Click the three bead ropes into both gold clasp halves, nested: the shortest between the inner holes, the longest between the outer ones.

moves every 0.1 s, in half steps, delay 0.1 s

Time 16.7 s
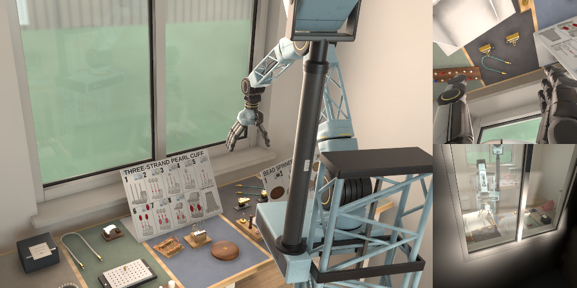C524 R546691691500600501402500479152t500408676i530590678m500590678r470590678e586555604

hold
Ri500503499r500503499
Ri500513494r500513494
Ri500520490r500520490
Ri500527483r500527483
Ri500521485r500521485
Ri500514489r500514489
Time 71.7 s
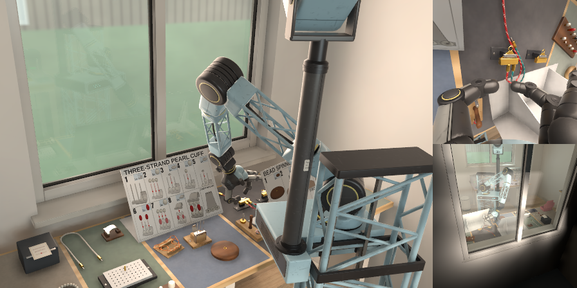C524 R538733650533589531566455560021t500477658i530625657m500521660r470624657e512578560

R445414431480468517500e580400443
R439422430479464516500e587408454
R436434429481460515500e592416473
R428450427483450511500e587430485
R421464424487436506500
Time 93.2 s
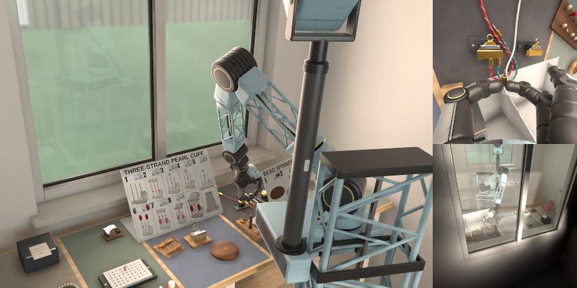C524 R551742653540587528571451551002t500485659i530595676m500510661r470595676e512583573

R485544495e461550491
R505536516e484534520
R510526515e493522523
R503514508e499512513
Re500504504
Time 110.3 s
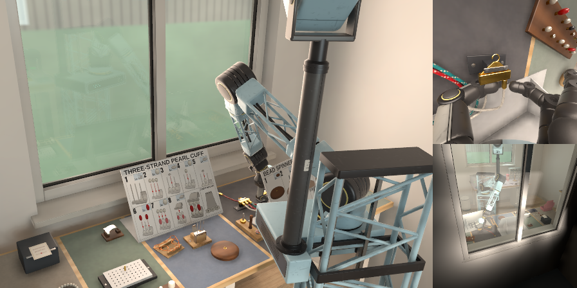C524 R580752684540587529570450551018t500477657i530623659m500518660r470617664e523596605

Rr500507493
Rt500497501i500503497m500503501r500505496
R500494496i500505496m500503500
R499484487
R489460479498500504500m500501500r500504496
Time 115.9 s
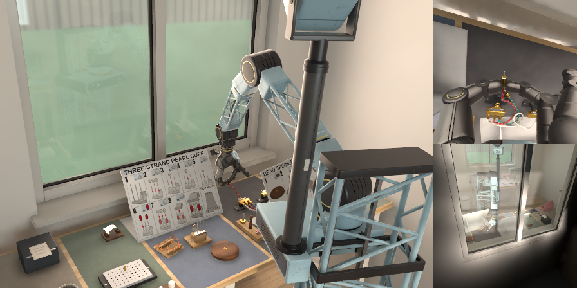C524 R528737689510599511571485568003t500484658i530616664m500510660r470616665e543580611

R577404472516514480500i500496503m500491495
R587414466513510480500
R600426463510510482500t500507496i500497502m500489494r500502498e507444429
R605436460509510485500
R611446458511508484500t500508496i500497502m500488493r500502498
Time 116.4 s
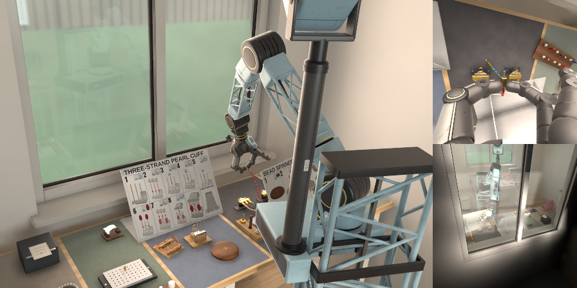C524 R552715681525595521575467558003t500484658i530611667m500510660r470612667e544563590

R608462458510508482500t500509495i500497502m500487492r500503498
R589518465510506482500i500496502m500486492
R569576475508504483500
R546608483508502486500t500510495i500497502m500485491r500501499e416584532
R530612488507500489500t500511494i500498502m500484490r500499501e415596535
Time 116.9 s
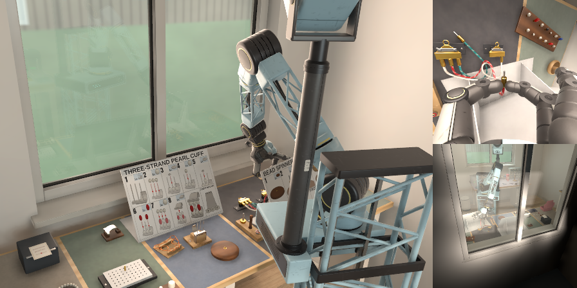C524 R573723673538589527572453551003t500484658i530606670m500510660r470614666e534568587

R525610494506500491500e416604536
R523610499506500491500t500511493i500497502m500482489r500497502e424610536
R520592506
R519564512t500512493i500497501m500481488
R515538516t500513492i500497501m500480487r500497502
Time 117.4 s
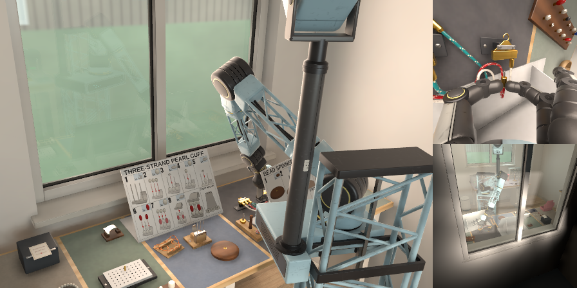C524 R579748674543585530569448549003t500484658i530603673m500510660r470611668e519592597

R510528515i500497501r500496502
R505516508t500514492i500497501m500479486r500496502
R504506502t500514491i500497502m500478485r500496502
Rm500477485r500494503
Rt500515490i500497501m500477484r500493504
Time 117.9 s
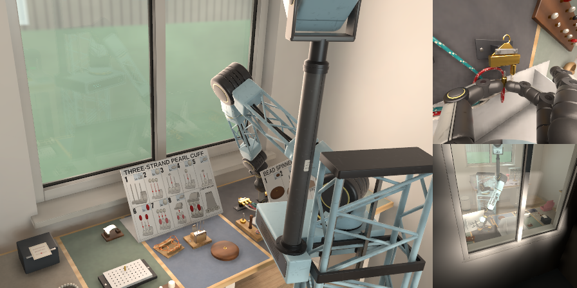C524 R580752676543585530569448550003t500485658i530598675m500511660r470604672e519595600

Ri500497501r500493503
Rr500494503
hold
hold
R494500506
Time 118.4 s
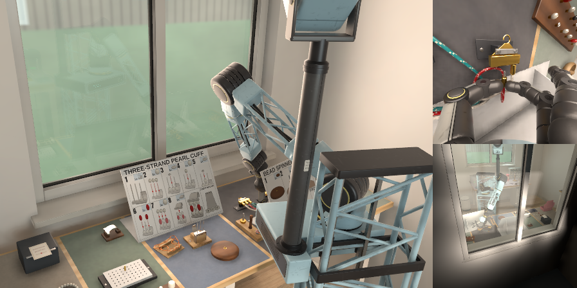C524 R580752676543585530569448550003t500485658i530596675m500511660r470596676e519595600

R490500511
R491500513
R493498511i500499501r500499500
R494498509
R494500509
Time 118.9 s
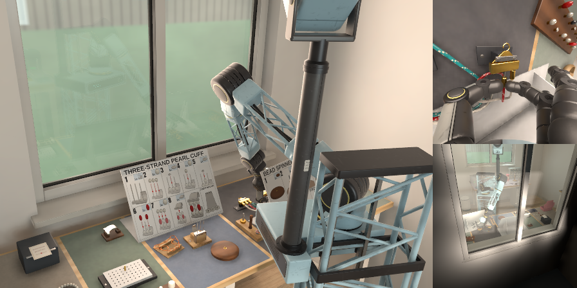C524 R578751678543585530569448549003t500485658i530595676m500511660r470595676e519595601

hold
hold
hold
R494500509
R490498514
R488498515
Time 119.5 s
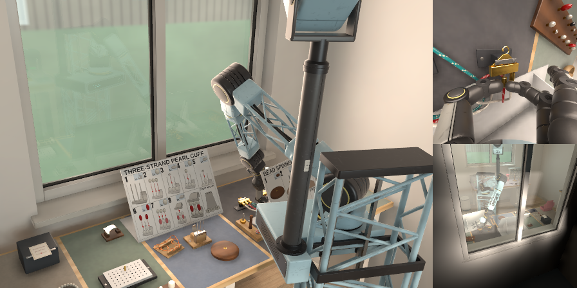C524 R577751680543585530569448549003t500485658i530595676m500511660r470595676e520596601

R490500514
R488500515
R486498516
R490498514
hold
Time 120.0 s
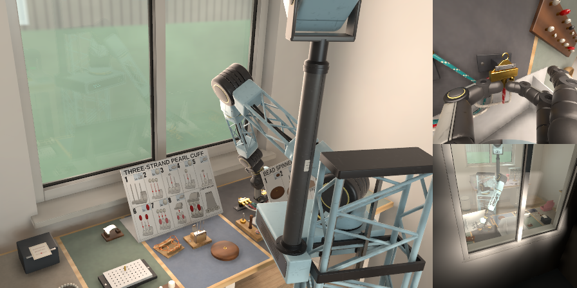C524 R576752681543585530569448549002t500485658i530595676m500510660r470595676e520596602

hold
R497500502
R501500497
hold
R501500497
hold
